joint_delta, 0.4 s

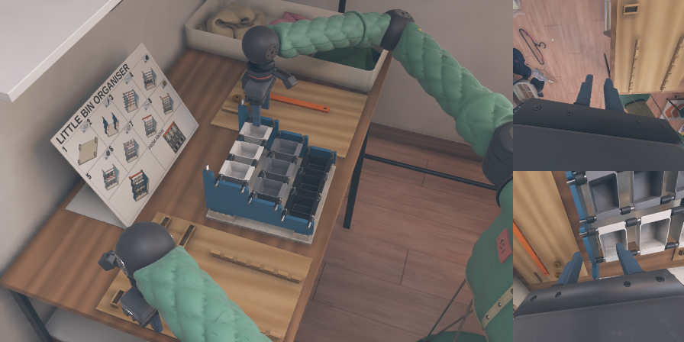R joints 89 74 -72 113 97 -106 59, 654 -477 178, -1 1 -100, 34 94 0, 62. L joints 120 32 -112 89 -66 85 13, 841 134 226, 0 0 -100, -62 -79 -1, 22. Torso joints 490. Camera 678 604 1105, -1 -69 -73, -100 2 0

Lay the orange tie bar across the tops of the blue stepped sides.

R473593512498489510409476 L499500500499500500499500
